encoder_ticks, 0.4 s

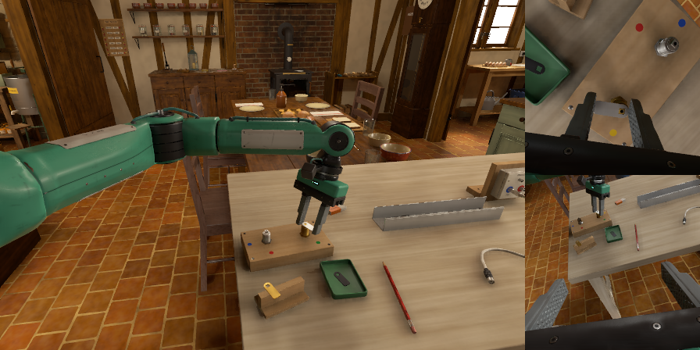R joints 59 29 -29 107 -86 80 -17, 582 -60 300, 12 87 -48, 99 -16 -3, 110. L joints 83 60 -83 76 96 -103 48, 599 483 70, -26 -11 -96, -51 86 5, 38. Torso joints 601. Camera 379 -43 473, 18 88 -44, 98 -21 -1
2720,2381,1720,3265,1071,2955,1851,110,2988,2726,1106,2908,3144,880,2592,38,601

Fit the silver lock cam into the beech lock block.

2720,2381,1719,3265,1071,2955,1850,110,2985,2724,1105,2904,3144,882,2589,29,601
